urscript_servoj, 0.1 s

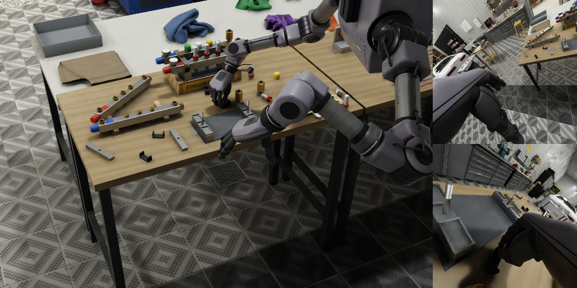R joints -2 39 72 80 -53 -70, 403 -474 24, 5 4 -100, 76 64 6, 0, tips 16 39 124, 21 55 125, 5 52 125, -11 40 62, -27 38 56. L joints 23 63 119 80 -86 -3, 480 400 458, 0 0 -100, -82 57 0, 96, tips 15 12 123, 26 -105 124, 5 -106 125, -16 -106 122, -40 -102 103. Torso joints 704. Base. Camera 729 1461 1335, -12 -78 -61, -99 16 -1
servoj([-0.0304, 0.6732, 1.2582, 1.3897, -0.9336, -1.2197]) # right
rq_move(255) # right
set_thumb([0.016, 0.039, 0.124]) # right
set_index([0.021, 0.055, 0.125]) # right
set_middle([0.005, 0.052, 0.125]) # right
set_ring([-0.011, 0.040, 0.062]) # right
set_little([-0.027, 0.038, 0.056]) # right
servoj([0.4012, 1.0937, 2.0747, 1.3989, -1.5039, -0.0590]) # left
rq_move(0) # left
set_thumb([0.015, 0.012, 0.123]) # left
set_index([0.026, -0.105, 0.124]) # left
set_middle([0.005, -0.106, 0.125]) # left
set_ring([-0.016, -0.106, 0.122]) # left
set_little([-0.040, -0.102, 0.103]) # left
set_torso([0.704])
set_base([0.000, 0.000, 0.0000])

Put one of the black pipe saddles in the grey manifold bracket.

servoj([-0.0705, 0.7043, 1.3428, 1.3963, -0.9513, -1.2003]) # right
set_thumb([0.017, 0.054, 0.118]) # right
set_index([0.020, 0.047, 0.122]) # right
set_middle([0.005, 0.045, 0.122]) # right
set_ring([-0.011, 0.040, 0.059]) # right
set_little([-0.027, 0.038, 0.054]) # right
set_base([0.000, 0.000, -0.0001])
